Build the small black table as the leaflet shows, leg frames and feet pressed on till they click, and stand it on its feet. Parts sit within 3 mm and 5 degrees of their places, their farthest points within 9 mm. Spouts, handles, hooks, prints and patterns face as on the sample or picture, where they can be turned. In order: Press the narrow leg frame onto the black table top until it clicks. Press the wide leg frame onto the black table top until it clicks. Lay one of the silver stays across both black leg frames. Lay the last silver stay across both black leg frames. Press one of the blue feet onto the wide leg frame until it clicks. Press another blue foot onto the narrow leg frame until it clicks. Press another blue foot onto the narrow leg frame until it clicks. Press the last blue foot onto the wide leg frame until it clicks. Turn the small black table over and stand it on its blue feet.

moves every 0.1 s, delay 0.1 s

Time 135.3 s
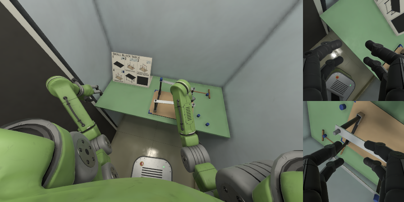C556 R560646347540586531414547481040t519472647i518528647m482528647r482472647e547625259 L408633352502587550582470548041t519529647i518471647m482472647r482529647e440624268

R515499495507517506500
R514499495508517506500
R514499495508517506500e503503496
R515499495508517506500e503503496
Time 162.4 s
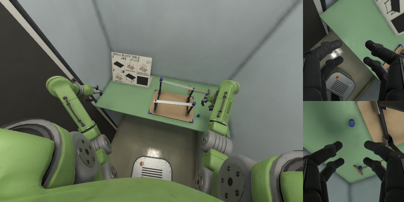C556 R608663348506598518428492569039t519473647i518528646m482527646r482473646e568616270 L408632352502587550582470548041t519529647i518471647m482472647r482529647e440624269

R503508499504519507500
R503508499503519506500
R503508499503518506500
R503508499503518507500
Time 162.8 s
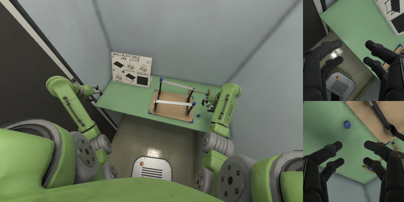C556 R609667349502598521451483585039t519473647i518528646m482527646r482473646e569616269 L408632352502586550582470548041t519529647i518471647m482472647r482529647e440624269

R502508499503518507500
R501508499503518507500
R501508499503518507500
R501508499503518507500
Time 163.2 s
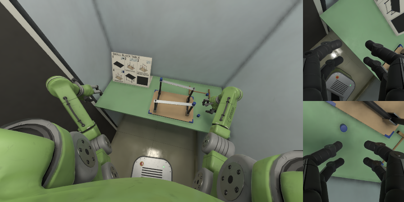C556 R609671349499597525477475594039t519473647i518528646m482527646r482473646e570617268 L408632352502587550582470548041t519529647i518471647m482472647r482529647e440624269

R501508499502518507500
R501508499502519508500
R501508499502519508500
R500508499502518508500
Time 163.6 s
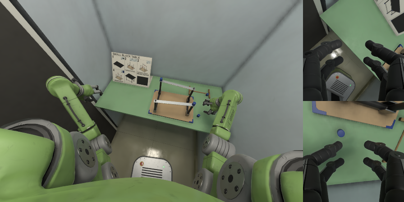C556 R610674349496596529507471596039t519473647i518528646m482527646r482473646e570618266 L408632352502586550582470548041t519529647i518471647m482472647r482529647e440624269

R500508499502518507500
R499508500502518507500
R499508500502518508500
R499508499503518508500
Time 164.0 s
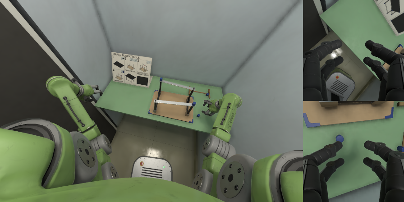C556 R610678349493594533536471589039t519473647i518528646m482527646r482473646e570618265 L408632352502587550582470548041t519529647i518471647m482472647r482529647e440624269

R498508499502518508500
R498507499502517509500
R497507500502517509500
R497508500502518508500
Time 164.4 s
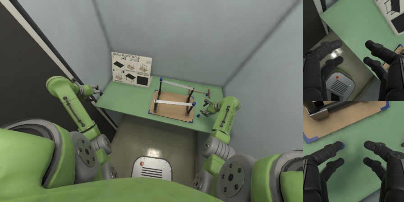C556 R609682350491592538561475575039t519473647i518528646m482527646r482473646e570619263 L408632352502587550582470548041t519529647i518471647m482472647r482529647e440624269

R496507500501518509500
R496507499501518509500
R496507499502517509500
R495507499502517509500
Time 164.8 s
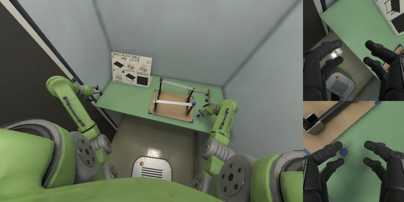C556 R608685350490590542581483556039t519473647i518528646m482527646r482473646e569620262 L408632352502587550582470548041t519529647i518471647m482472647r482529647e440624269

R495505500502517509500
R495505500501516508500
R495504500501513507500
R496503499501510506500
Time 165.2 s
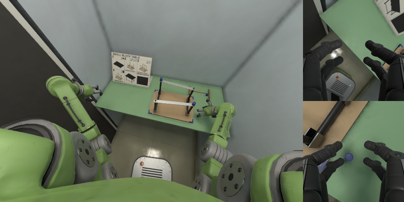C556 R606688350489588546594494533039t519473647i518528646m482527646r482473646e567621260 L408632352502586550582470548041t519529647i518471647m482472647r482529647e440624269

R497502499501507504500
R499501499501504502500
hold
R500499499
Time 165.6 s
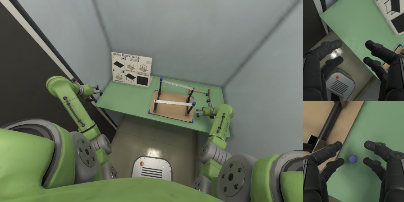C556 R604689350489587549597500523039t519473647i518528646m482527646r482473646e566622259 L408632352502587550582470548041t519529647i518471647m482472647r482529647e440624269

hold
hold
R499504499t500503500i500498500m500497500r500502500
R499510499t500504499i500495499m500494499r500505499
R499518499t500514496i500480494m500480494r500519494
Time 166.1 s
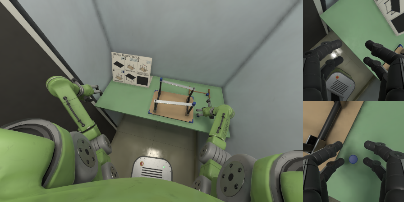C556 R604690350489587549597500523037t519474647i518527646m482526646r482473646e566622259 L408632352502586550582470548041t519529647i518471647m482472647r482529647e440624269

R499522500t500501500i500499500m500499500r500501500
R499520499t500509498i500488497m500488497r500512497
R500515499t500494502i500508503m500509503r500492503
R500510498
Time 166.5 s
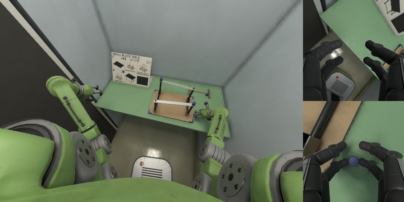C556 R604698351489586549597500523017t519483645i518516644m482517644r482482644e567624260 L408632352502587550582470548041t519529647i518471647m482472647r482529647e440624269

R499510497m500509503r500493503
Rm500504501r500497501
Rm500501500
hold
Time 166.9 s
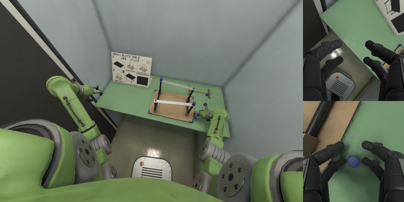C556 R604701350489587549597500523031t519476646i518523647m482525647r482476647e567625260 L408632352502587550582470548041t519529647i518471647m482472647r482529647e440624269

hold
Rm500491500r500511499
Rm500484495r500516495
Rm500484494r500516494
Rm500484493r500516493
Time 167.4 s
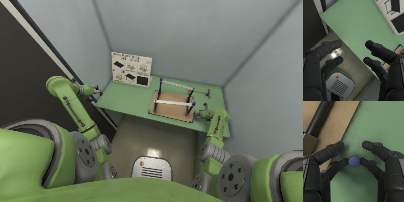C556 R604701350489587549597500523032t519476646i518524647m482518646r482483645e567625260 L408632352502586550582470548041t519529647i518471647m482472647r482529647e440624269

Rm500484493r500516493
hold
hold
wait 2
R500494499
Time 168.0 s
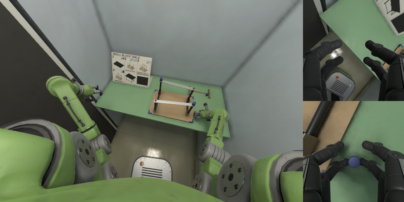C556 R604701350489587549597500523032t519476646i518524647m482517645r482484645e567625260 L408632352502586550582470548041t519529647i518471647m482472647r482529647e440624269

R500486500500501500500
R499472501500502500500
R498460502500503501500
R497450505500505501500
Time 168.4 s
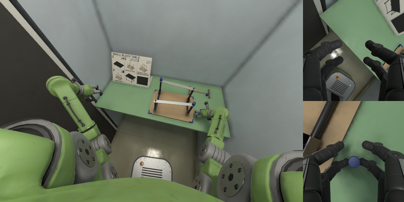C556 R604695351490587549598500521032t519476646i518524647m482517645r482484645e566623259 L408632352502587550582470548041t519529647i518471647m482472647r482529647e440624269

R495447509500507500500e496488500
R493446515500508500500
R490448520500508500500
R488450525500508500500
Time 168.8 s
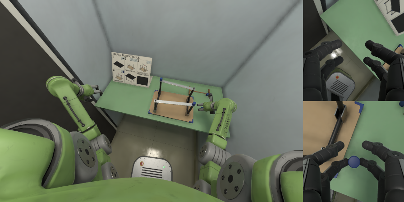C556 R602674355494587550599500512032t519476646i518524647m482517645r482484645e564618259 L408632352502586550582470548041t519529647i518471647m482472647r482529647e440624269

R486453530500508501500
R484458535500508501500
R482463538500508500500
R481472539500508500500
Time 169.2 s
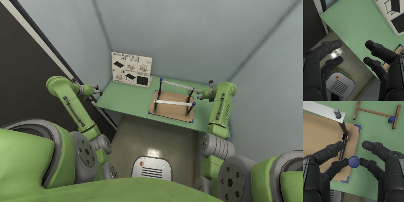C556 R596654368500587550600500500032t519476646i518524647m482517645r482484645e564610267 L408632352502586550582470548041t519529647i518471647m482472647r482529647e440624269

R482480538500508500500
R486488529501506500500
R491494518501503500500
R496498507
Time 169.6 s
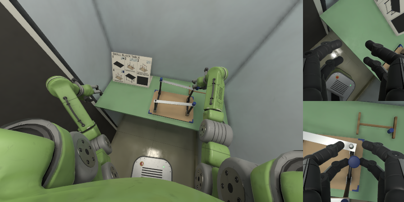C556 R589645383506587549599500489032t519476646i518524647m482517645r482484645e564603279 L408632352502587550582470548041t519529647i518471647m482472647r482529647e440624268

hold
hold
hold
R501501502
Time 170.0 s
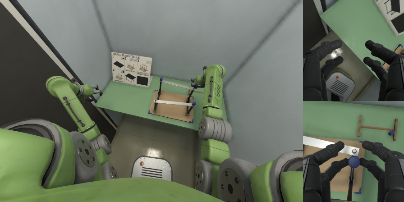C556 R588644386506587549599500488032t519476646i518524647m482517645r482484645e563602281 L408632352502586550582470548041t519529647i518471647m482472647r482529647e440624268

R502504506
R502507510
R502508512
R501509509
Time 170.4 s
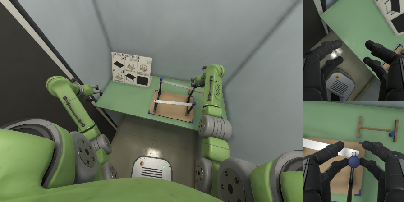C556 R589646388506587549599500488032t519476646i518524647m482517645r482484645e564602284 L408632352502587550582470548041t519529647i518471647m482472647r482529647e440624268

R501508504
R501508500
R500508499
R500506499
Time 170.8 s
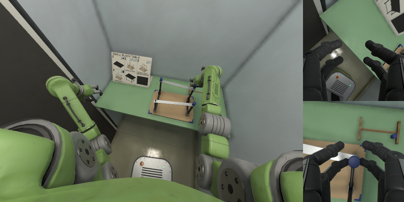C556 R589650391506587549599500488032t519476646i518524647m482517645r482484645e565602286 L408632352502587550582470548041t519529647i518471647m482472647r482529647e440624268

R500503499
hold
hold
hold
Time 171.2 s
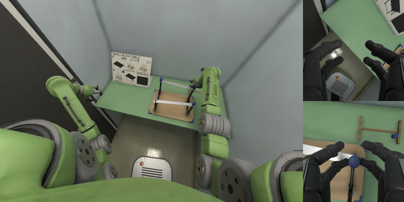C556 R589652391506587549599500488032t519476646i518524647m482517645r482484645e565603286 L408632352502587550582470548041t519529647i518471647m482472647r482529647e440624268

R500502498
R500506498
R500510499
R500514499
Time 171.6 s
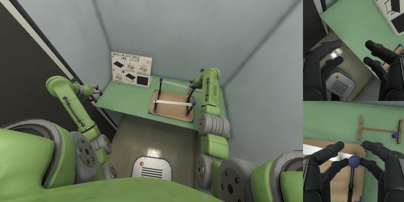C556 R589654391506587549599500488032t519476646i518524647m482517645r482484645e565604286 L408632352502586550582470548041t519529647i518471647m482472647r482529647e440624268

R500515499
R501520498
R501522498
R501522498498500500500
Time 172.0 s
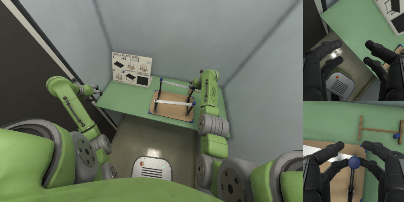C556 R590656393506586551599500488032t519476646i518524647m482517643r482485643e565605287 L408632353502586550582470548041t519529647i518471647m482472647r482529647e441624270

R501522498
hold
hold
R501517497m500488497r500511497
R501514497m500496499r500504499
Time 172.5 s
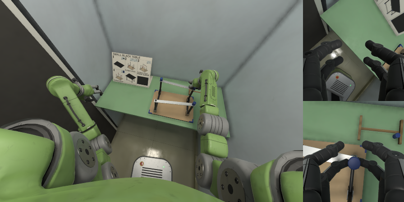C556 R590657393507586550599499488032t519476646i518524647m482517643r482485642e565605288 L408632353502586550582470548041t519529647i518471647m482472647r482529647e441624270

R501508498m500500501r500500501
R501502497t500498500i500502500m500501500r500499500
R501497497t500497500i500503500m500501500r500498501
R501493497501500500500i500503500m500501500
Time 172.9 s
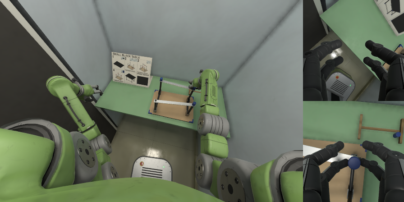C556 R590657392506587549599500488032t519476646i518524647m482519643r482484642e565604287 L408633352502587550582470548041t519529647i518471647m482472647r482529647e440624269

R500488498m500501500r500499500
R501484498
R507481496500498500500
R517481494499495500500
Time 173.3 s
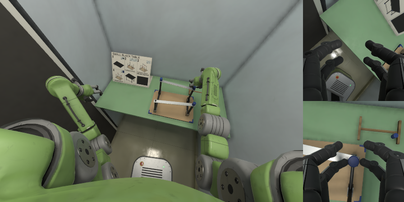C556 R590652391506587550599500488038t519473646i518527647m482520643r482480643e564603286 L408632352502586550582470548041t519529647i518471647m482472647r482529647e440624268

R530484492498490499500
R541492488498486499500m500503501r500497501
R547501482497483499500i500501500m500505502r500494503
R547510476497482499500m500506503r500493503
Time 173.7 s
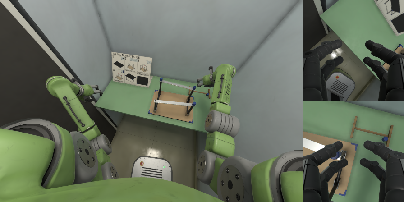C556 R603647387499588548600498504038t519473646i518527647m482521644r482480643e571599286 L408632352502587550582470548041t519529647i518471647m482472647r482529647e440624268

R541519472497481499500m500505502
R532528469497481498500r500497501
R518535469497481498500
R504539469496481498500
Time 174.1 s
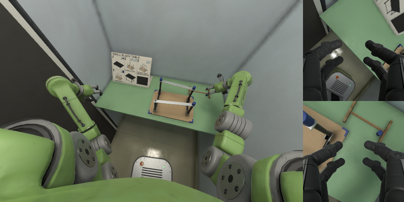C556 R618656375488590542595497532039t519473646i518528647m482526646r482474646e582599285 L408632352502586550582470548041t519529647i518471647m482472647r482529647e439624268

R489541473496481498500
R477540477497481499500e492521493
R466536483497481499500e487521495 Le499500502
R459533488496482499500
